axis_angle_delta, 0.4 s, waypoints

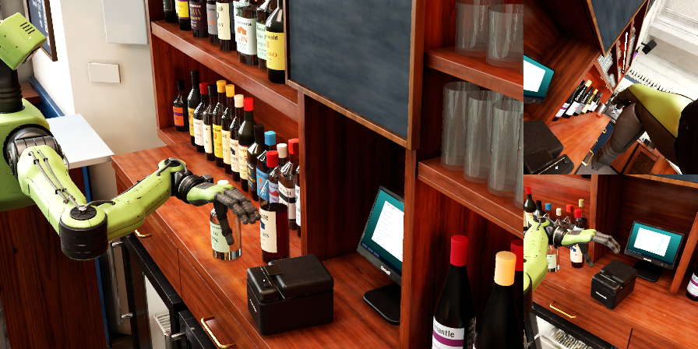R 419 -547 248, 23 -67 -71, 23 -67 71, 96, tips 15 -12 123, 21 106 124, 4 106 126, -12 107 121. Camera -156 -1964 1004, 37 84 -38, 91 -42 -4

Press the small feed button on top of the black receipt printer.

done
